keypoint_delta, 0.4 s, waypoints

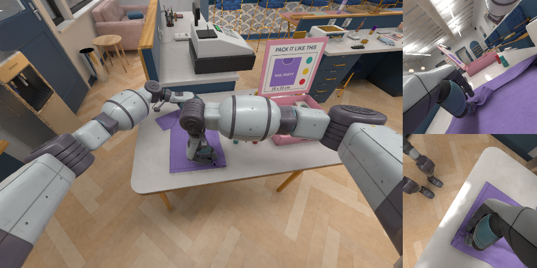R 43 581 349, 68 73 7, -73 68 -6, 11, tips 22 43 153, 30 74 155, 6 74 155. L -27 577 642, 49 87 5, -86 49 -12, 14, tips 21 -41 153, 30 -75 155, 6 -75 154. Base. Head -5 50. Camera 622, 0 77 64, 100 0 0

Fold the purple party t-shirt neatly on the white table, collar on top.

R494486499498504499486511498t500495500i501502500m500503499 L491490498491505499505498501t500504500i500496500m500496500 B500500500 E500500
